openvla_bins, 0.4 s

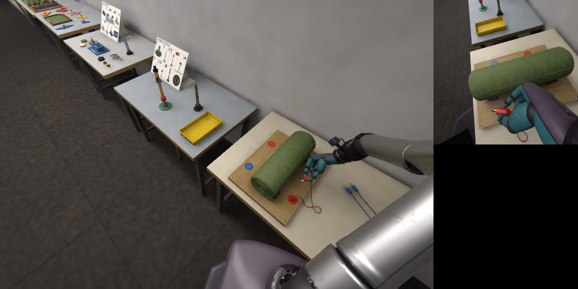R 381 135 765, -42 87 24, -21 -36 91, 4, tips 16 33 124, 17 60 126, 7 44 63, -10 41 57, -21 41 52. Base. Camera 895, 0 -62 -79

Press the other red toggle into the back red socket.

81 61 158 107 172 61 0 128 129 128 128 127 128 128 128 128 128 129 128 128 128 128 128 128 128
